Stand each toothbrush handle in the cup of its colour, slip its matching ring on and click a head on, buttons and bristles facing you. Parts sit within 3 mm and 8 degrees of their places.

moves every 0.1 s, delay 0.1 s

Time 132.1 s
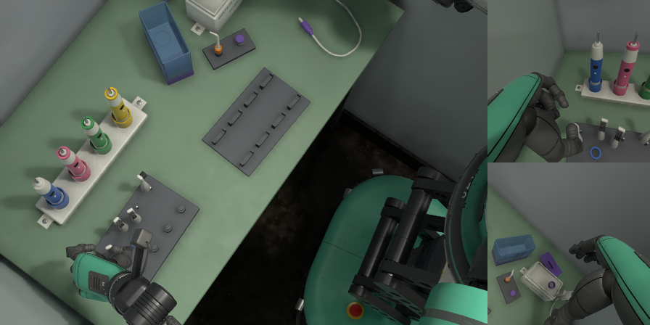C575 R511740408500600500410500543096t515488623i521606624m504606625r487607622l472604602e590754403 L445796291500587550600502496014t518473607i518432608m507456574r490460566l479461560e535769215

L501540487506495499500
L500533495
L500523503501499500500
L500513508
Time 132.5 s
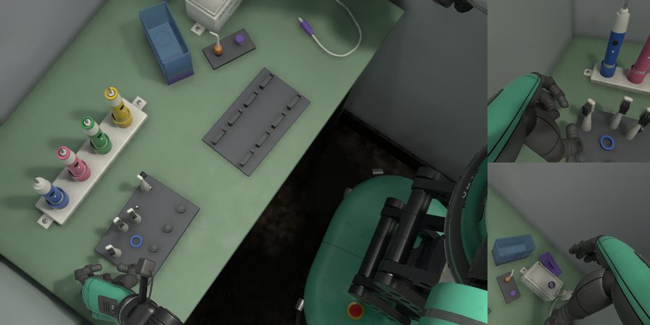C575 R511740408500600500410500543096t515488623i521606624m504606625r487607622l472604602e590754403 L445812286498583556600501502014t518473607i518432608m507456574r490460566l479461560e541774212

hold
L500500502
hold
hold
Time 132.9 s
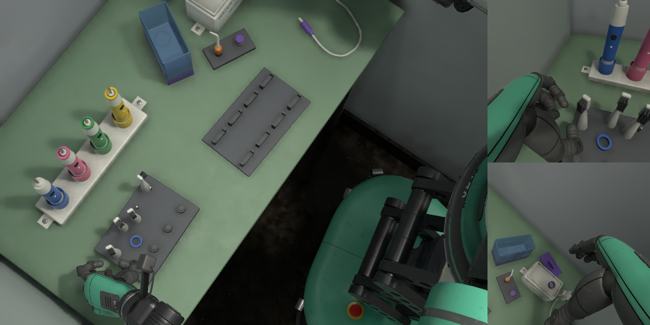C575 R511740408500600500410500543096t515488623i521606624m504606625r487607622l472604602e590754403 L445814288498583556600501502014t518473607i518432608m507456574r490460566l479461560e541775214

L500503504500501500500
L499506507500502500500
L500508510
L500509512
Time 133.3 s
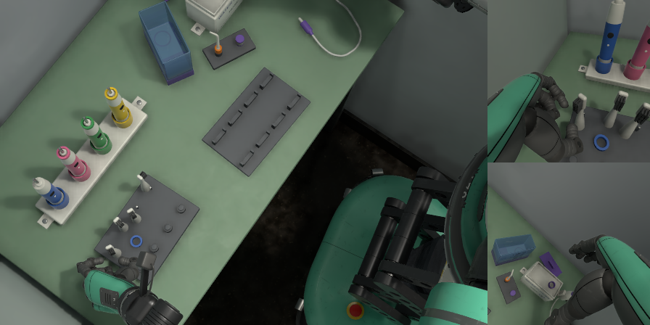C575 R511740408500600500410500543096t515488623i521606624m504606625r487607622l472604602e590754403 L445816290499583556600501500014t518473607i518432608m507456574r490460566l479461560e541776215

L500508510
L500505508
L500503504
hold
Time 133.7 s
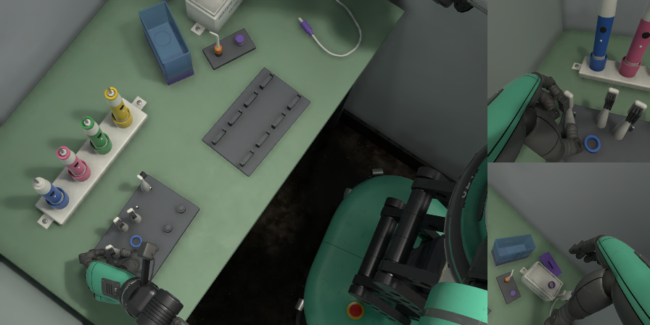C575 R511740408500600500410500543096t515488623i521606624m504606625r487607622l472604602e590754403 L445819294499583556600501500014t518473607i518432608m507456574r490460566l479461560e540778219

hold
hold
hold
hold
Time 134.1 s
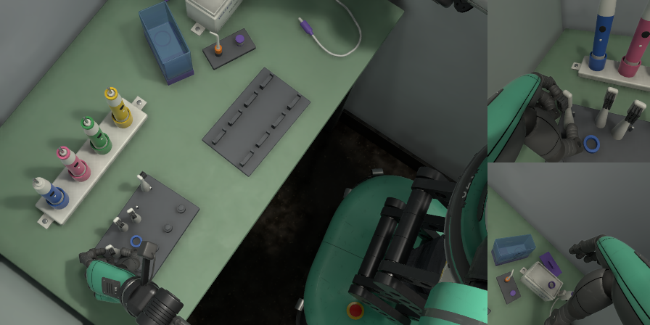C575 R511740408500600500410500543096t515488623i521606624m504606625r487607622l472604602e590754403 L445819294499583556600501500014t518473607i518432608m507456574r490460566l479461560e540778219

L501500499
hold
hold
hold
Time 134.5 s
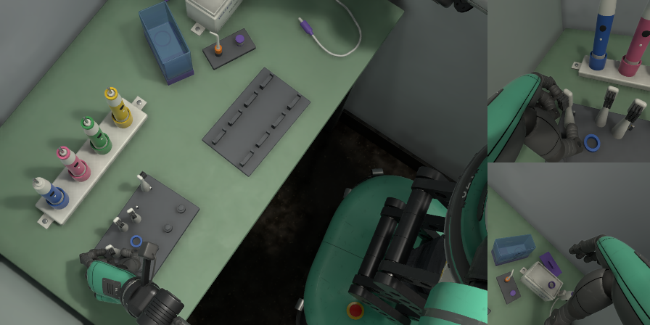C575 R511740408500600500410500543096t515488623i521606624m504606625r487607622l472604602e590754403 L445819294499583556600501500014t518473607i518432608m507456574r490460566l479461560e540778219

Lt500495500i500505500
hold
Li500505500
Li501506500
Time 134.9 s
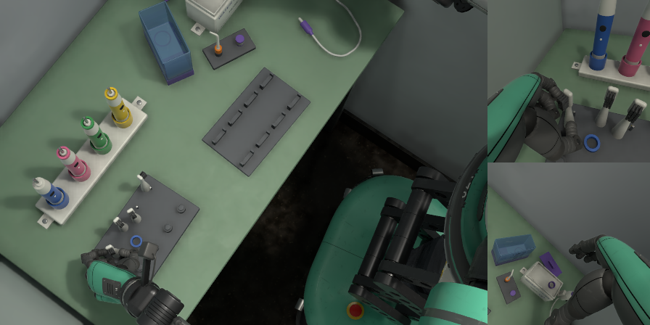C575 R511740408500600500410500543096t515488623i521606624m504606625r487607622l472604602e590754403 L445819294499583556600501500008t518469607i518436608m507456574r490460566l479461560e540778219

Lt500499500
Lt500499500i501506500
Lt500497500i501506500
Lt500496500i500506500
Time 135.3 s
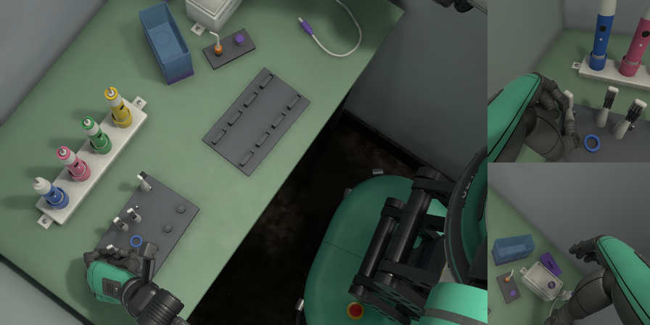C575 R511740408500600500410500543096t515488623i521606624m504606625r487607622l472604602e590754403 L445819294499583556600501500003t518468607i519443608m507456574r490460566l479461560e540778219

Lt500500499i500501499
Lt500497497i500504496m500500499r500500499l500500499
Lt501493496i502506495m500500497r500500497l501500497
Lt501492496i502507496
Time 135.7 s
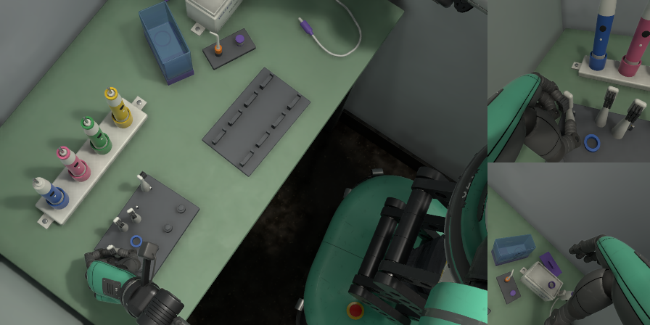C575 R511740408500600500410500543096t515488623i521606624m504606625r487607622l472604602e590754403 L445819294499583556600501500002t518467607i519444608m507456573r491460565l479461559e540778219

L500496500t501492496i502509496m500500497r500500497
L500488500t500492496i501509495m500500497r500500497l501500497
L500478500m500500497
L501469502500499499500m500500497r500500497
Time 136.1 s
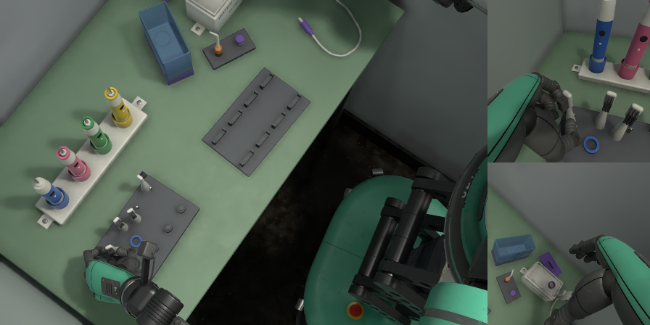C575 R511740408500600500410500543096t515488623i521606624m504606625r487607622l472604602e590754403 L445815294499583556600501500002t518467607i519444609m507456569r491460561l480461555e540777218

L501460506500497499500m500500497r499500497l500500498
L501453512500494500500
L502452521500492500500m500500497r499499498l500499498
L502454530500491500500
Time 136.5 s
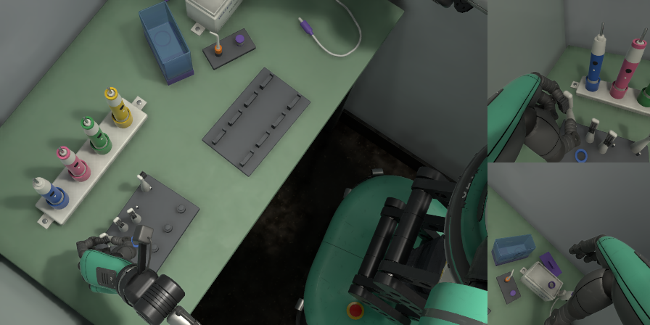C575 R511740407500600500410500543096t515488623i521606624m504606625r487607622l472604602e590754403 L445798298496583556600501507002t518467607i519444609m507456566r490460558l479461553e538775219

L503460537500490500500
L503467544500490500500m500499498r500499499l500499499e481496538
L503472548500490500500
L504476550500490500500
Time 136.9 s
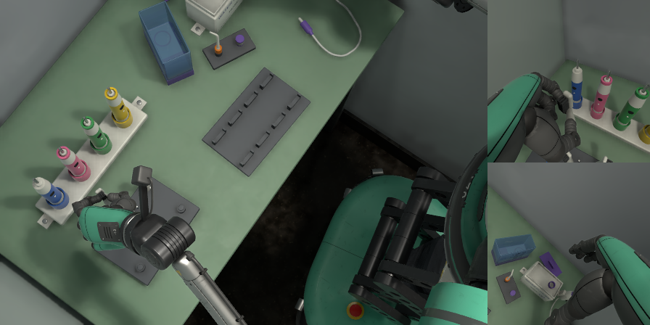C575 R511740408500600500410500543096t515488623i521606624m504606625r487607622l472604602e590754403 L446782315488582555598500521002t518467607i519444609m507455563r490459557l479459552e531774231

L505480552500490500500r500499499l500499499
L504481553499490500500
L504482551500490500500
L504484549500491500500r500498499
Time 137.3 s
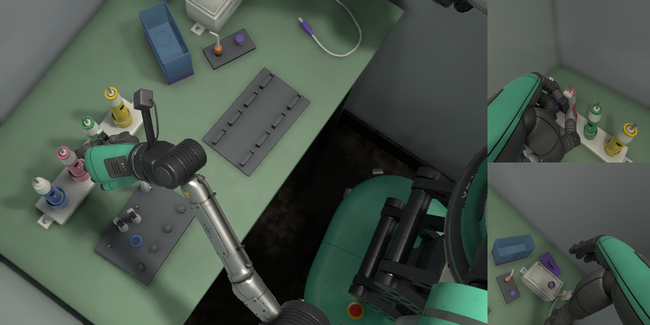C575 R511740408500600500410500543096t515488623i521606624m504606625r487607622l472604602e590754403 L447773340479583552593500538002t518467607i519444609m507455563r490458556l478458551e525768259

L503488543500493500500
L501491536500496501500e499480533
L500498526500498501500
L499505515
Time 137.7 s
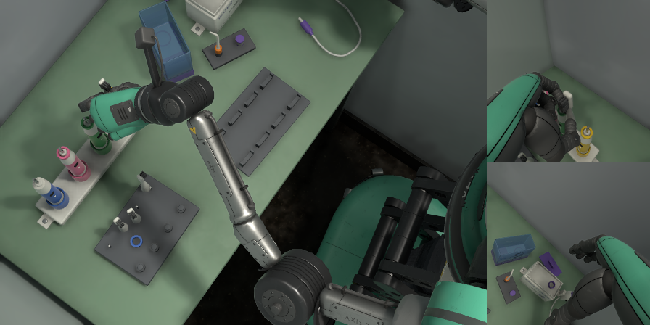C575 R511740408500600500410500543096t515488623i521606624m504606625r487607622l472604602e590754403 L448769356475583550590500544002t518467607i519444609m507455563r490457555l478458551e525761275

L499507507
L500503502
hold
L500500499
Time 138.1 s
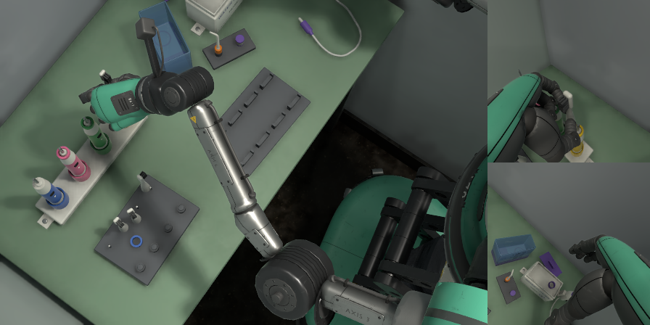C575 R511740408500600500410500543096t515488623i521606624m504606625r487607622l472604602e590754403 L447771358475582551589500545002t518467607i519444609m507455563r490457555l478458551e525760276

hold
L499501502
L496504505499502499500
L495506507498503498500
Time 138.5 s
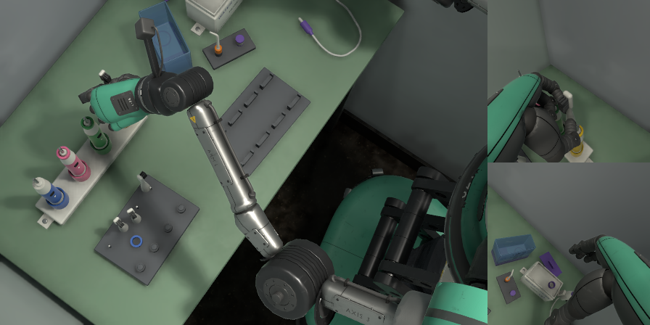C575 R511740408500600500410500543096t515488623i521606624m504606625r487607622l472604602e590754403 L447772358475583550590500544002t518467607i519444609m507455563r490457555l478458551e525760276

L495505507499503499500
L497505505499502499500
L498504502
L499504500
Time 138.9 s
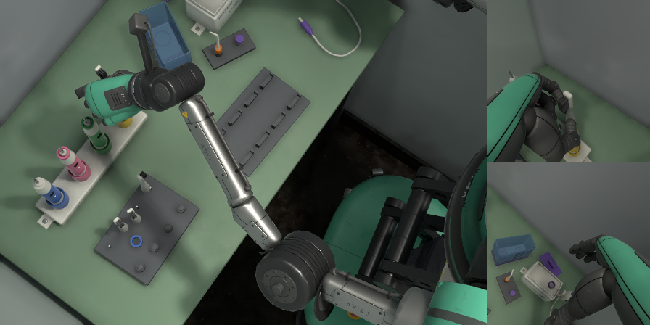C575 R511740408500600500410500543096t515488623i521606624m504606625r487607622l472604602e590754403 L445775361479584550591499541002t518467607i519444609m507455563r490457555l478458551e525758279

L500506500
L501508500
L501508500
L500508500
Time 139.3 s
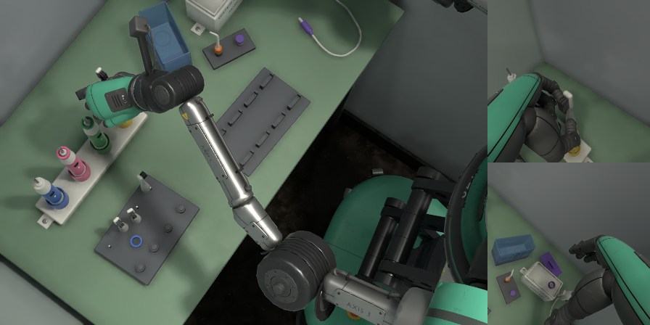C575 R511740408500600500410500543096t515488623i521606624m504606625r487607622l472604602e590754403 L445777361479584550591499541002t518467607i519444609m507455563r490457555l478458551e526759279

L500510500
L500510500
hold
hold
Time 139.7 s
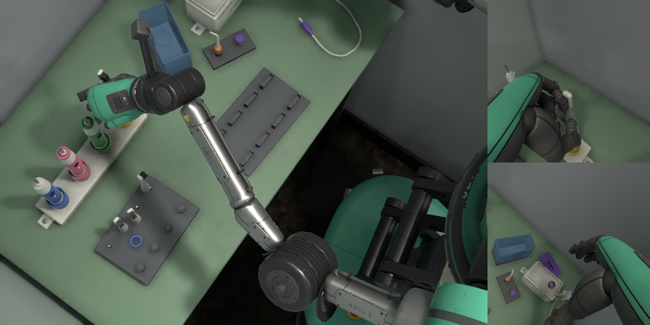C575 R511740408500600500410500543096t515488623i521606624m504606625r487607622l472604602e590754403 L445779361478584550591499541002t519467607i519444608m507455563r490457555l478458551e526759279

hold
L500503499t500494497i500507497
L499502499t500498499i500502499
L499502500t500501500i500499500
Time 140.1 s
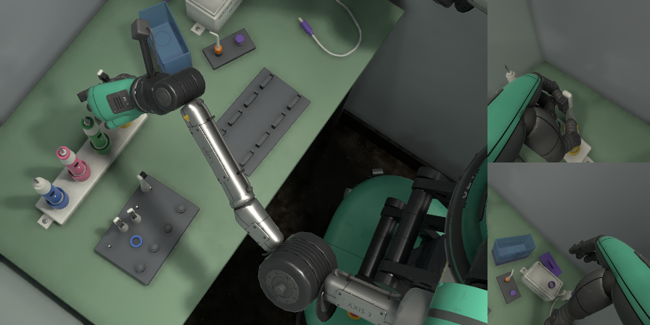C575 R511740408500600500410500543096t515488623i521606624m504606625r487607622l472604602e590754403 L445779361479584550591499541003t518467607i518444608m507455563r490457555l478458551e526759279

L500501499t500502500
L503496494t500503500i500498500
L505491488t500503500i500497500
L510489480t500506501i500493500m500501502r500501501l500501501
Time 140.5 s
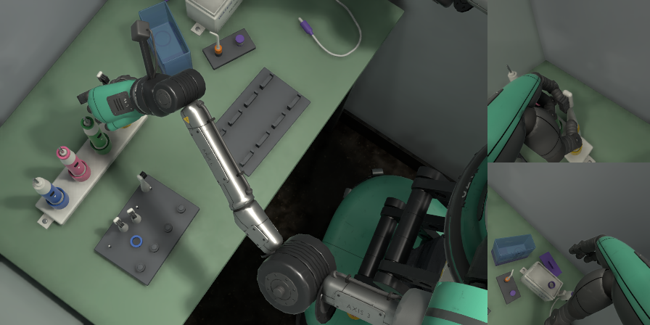C575 R511740408500600500410500543096t515488623i521606624m504606625r487607622l472604602e590754403 L446778359479584549591499541006t519469607i519442608m507455563r490457555l478458551e526760278

L516492472499500500500t499508500i499489500m500501506r500501502
L521501464496500499500t498505500i498491500m500502507r500502506l501502505e500519466
L525510459494500498500m500501507r500501504l501501504e502520463
L524518457493499497500i499498499m500500506r500502507e505520463
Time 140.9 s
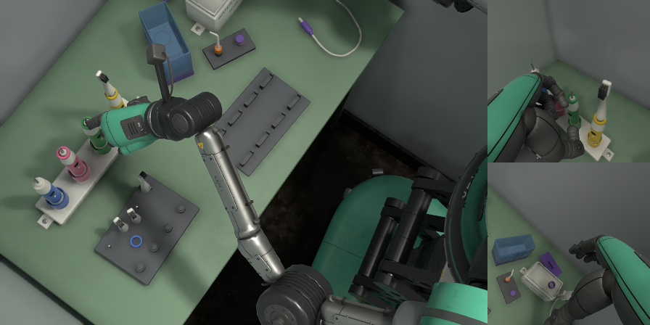C575 R511740408500600500410500543096t515488623i521606624m504606625r487607622l472604602e590754403 L453777346479586546591500541017t517476607i518431608m507457569r490459559l478460554e526767267

L521523456492499496500l501502503
L516527456492499496500r500501505l501501503
L511529456492499496500r500500502
L508531456492498497500
